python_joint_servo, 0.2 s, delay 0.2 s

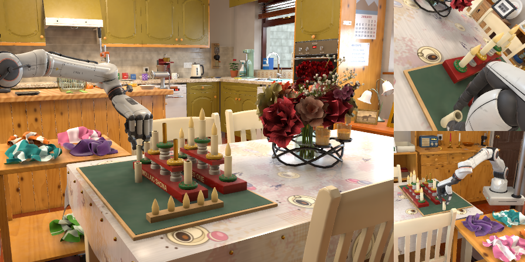R joints -53 48 51 -68 99 65, 598 501 840, 0 0 -100, 80 -60 0, 8, tips 21 45 177, 22 86 179, 9 62 105, -14 57 94, -31 55 85. Torso joints 333. Camera 695 -863 1136, 8 98 -18, 100 -9 -1
arm.servo_j([-0.932, 0.839, 0.894, -1.185, 1.735, 1.134])
arm.gripper.move(0.008)
arm.move_thumb(0.021, 0.045, 0.177)
arm.move_index(0.022, 0.086, 0.179)
arm.move_middle(0.009, 0.062, 0.105)
arm.move_ring(-0.014, 0.057, 0.094)
arm.move_little(-0.031, 0.055, 0.085)
torso.move(0.333)

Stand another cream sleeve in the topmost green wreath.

arm.servo_j([-0.931, 0.838, 0.887, -1.187, 1.743, 1.125])
arm.gripper.move(0.000)
arm.move_thumb(0.023, 0.060, 0.172)
arm.move_index(0.024, 0.071, 0.174)
arm.move_middle(0.009, 0.061, 0.100)
arm.move_ring(-0.014, 0.057, 0.089)
arm.move_little(-0.030, 0.056, 0.081)
